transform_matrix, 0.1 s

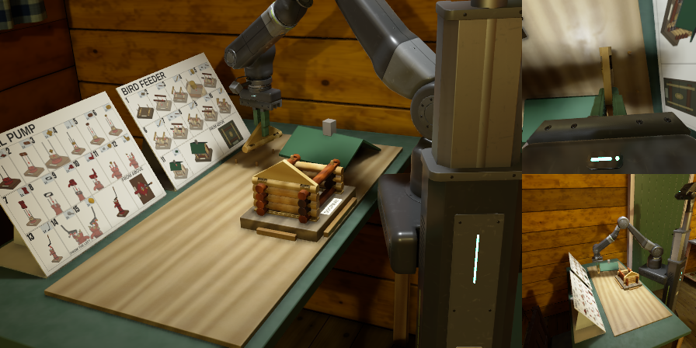R 490 416 96, 0 0 -100, 58 82 0, 11. Base. Camera -1163 256 669, 92 10 -39, 8 -100 -6
matrix: -0.816 0.578 -0.002 0.490 0.578 0.816 0.003 0.416 0.003 0.001 -1.000 0.096; gripper: 0.011
base: 0.000 0.000 0.000

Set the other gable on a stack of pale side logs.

matrix: -0.738 0.675 -0.003 0.468 0.675 0.738 0.001 0.404 0.003 -0.001 -1.000 0.124; gripper: 0.008
